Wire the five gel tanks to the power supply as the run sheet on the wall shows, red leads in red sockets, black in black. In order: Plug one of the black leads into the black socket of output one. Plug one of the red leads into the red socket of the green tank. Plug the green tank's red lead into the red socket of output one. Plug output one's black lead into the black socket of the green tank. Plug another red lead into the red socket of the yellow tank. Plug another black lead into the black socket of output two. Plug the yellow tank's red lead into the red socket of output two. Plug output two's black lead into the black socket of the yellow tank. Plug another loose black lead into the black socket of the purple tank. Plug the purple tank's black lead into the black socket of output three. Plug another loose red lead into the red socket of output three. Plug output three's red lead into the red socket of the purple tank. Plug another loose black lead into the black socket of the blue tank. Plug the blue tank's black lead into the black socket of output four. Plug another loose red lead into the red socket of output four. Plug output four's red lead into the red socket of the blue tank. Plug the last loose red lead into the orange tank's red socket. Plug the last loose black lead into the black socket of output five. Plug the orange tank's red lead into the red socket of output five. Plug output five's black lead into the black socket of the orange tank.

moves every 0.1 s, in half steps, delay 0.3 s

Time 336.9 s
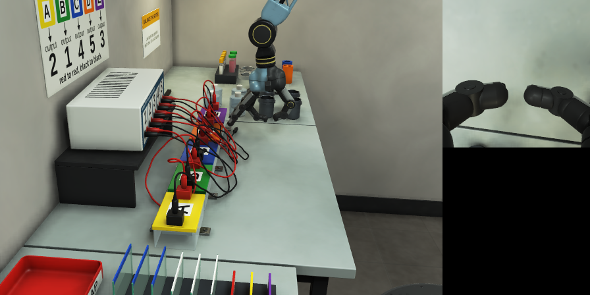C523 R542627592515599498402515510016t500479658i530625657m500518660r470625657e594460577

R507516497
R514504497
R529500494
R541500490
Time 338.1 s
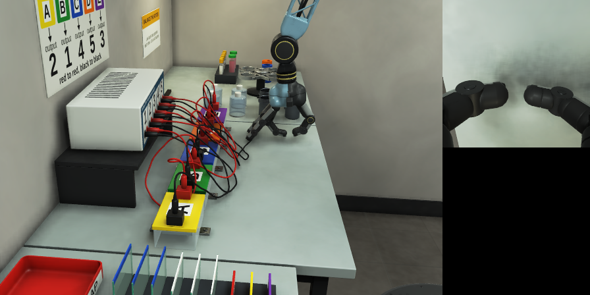C523 R559635586513599499401514510015t500479658i530625656m500518660r470625657e593460576

R546500479
R543498479
R526488488i500498502
R504478498500500500500
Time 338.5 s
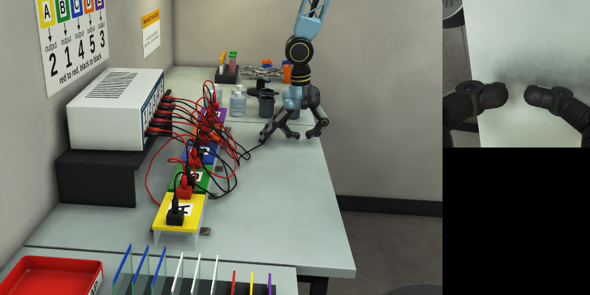C523 R570635581513599499401513510015t500480658i530625656m500518660r470625657e595456573

R491466504502504501500i500499500
R480460506505514503500i500501499
R453458516511530509500
R431462526517544515500
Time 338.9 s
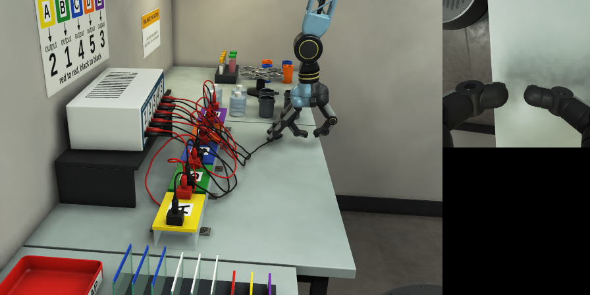C523 R572632580513599499401513511015t500480658i530624658m500518660r470625657e597453572

R425476527517548518500
R432490524517544518500
R450504517512532514500
R468512511508520510500
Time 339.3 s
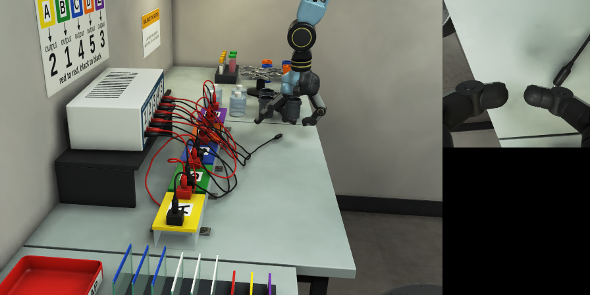C523 R559623585504600507408501540015t500480658i530625656m500518660r470625657e596447561

R488510509504510505500
R496504502502504504500
hold
hold
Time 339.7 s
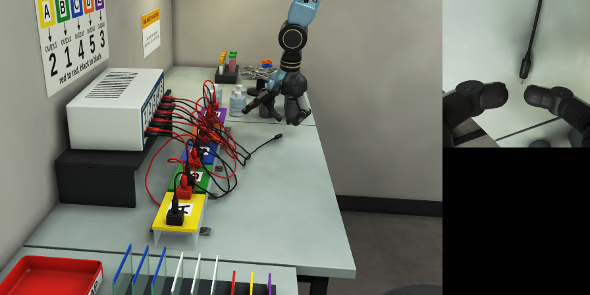C523 R552625588499599513417492555015t500480658i530625657m500518660r470625657e590449555

R490516497500504500500
R480534495500508500500
R475550494500510500500
R479556496500510500500
